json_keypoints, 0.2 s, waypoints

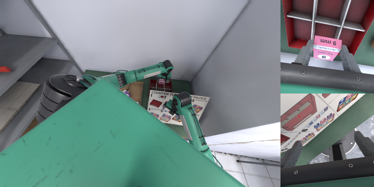R 424 23 1010, 0 0 -100, 0 -100 0, 110. L 666 247 962, 10 7 -99, -54 84 0, 56. Base. Camera 110 44 1657, 40 34 -85, 64 -77 0
{"right": {"points": [424.7, 23.2, 1130.0, 424.5, 88.0, 1009.9, 424.4, -42.0, 1010.1]}, "left": {"points": [654.2, 238.9, 1081.1, 645.7, 278.8, 962.0, 687.0, 215.0, 961.9]}, "base": [0.0, 0.0, 0.000]}

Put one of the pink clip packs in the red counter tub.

{"right": {"points": [423.9, 23.5, 1130.3, 423.6, 88.3, 1010.3, 423.6, -41.7, 1010.4]}, "left": {"points": [657.1, 236.8, 1081.5, 651.5, 272.1, 962.2, 687.0, 216.1, 962.4]}, "base": [0.0, 0.1, 0.000]}
